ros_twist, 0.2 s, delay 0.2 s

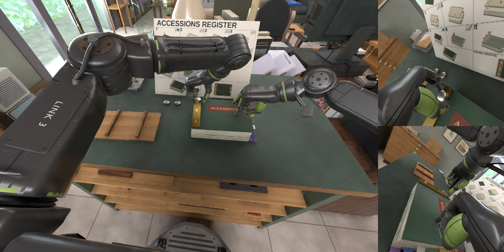R 496 -116 69, 7 35 -93, 20 91 36, 0, tips 21 44 80, 17 49 125, 6 44 75, -10 40 66, -20 34 61. L 549 27 80, 0 0 -100, -46 -89 0, 27, tips 15 -26 124, 24 -67 125, 6 -68 125, -10 -40 66, -21 -39 60. Base. Head 7 49. Camera 98 8 435, 65 8 -75, 12 -99 0

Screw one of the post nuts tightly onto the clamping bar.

right_twist: {linear: {x: 0.000, y: 0.000, z: 0.000}, angular: {x: 0.00, y: 0.00, z: 0.00}}
right_gripper: {position: 0.000}
right_thumb: {thumb_x: 0.000, thumb_y: 0.000, thumb_z: 0.000}
right_index: {index_x: 0.000, index_y: 0.000, index_z: 0.000}
right_middle: {middle_x: 0.000, middle_y: 0.000, middle_z: 0.000}
right_ring: {ring_x: 0.000, ring_y: 0.000, ring_z: 0.000}
right_little: {little_x: 0.000, little_y: 0.000, little_z: 0.000}
left_twist: {linear: {x: -0.001, y: 0.002, z: 0.002}, angular: {x: 0.01, y: -0.01, z: 0.01}}
left_gripper: {position: 0.027}
left_thumb: {thumb_x: 0.000, thumb_y: 0.000, thumb_z: 0.000}
left_index: {index_x: 0.000, index_y: 0.000, index_z: 0.000}
left_middle: {middle_x: 0.000, middle_y: 0.000, middle_z: 0.000}
left_ring: {ring_x: 0.000, ring_y: 0.000, ring_z: 0.000}
left_little: {little_x: 0.000, little_y: 0.000, little_z: 0.000}
cmd_vel: {linear: {x: 0.000, y: 0.000}, angular: {z: 0.00}}
head: {pan: 0.00, tilt: 0.00}
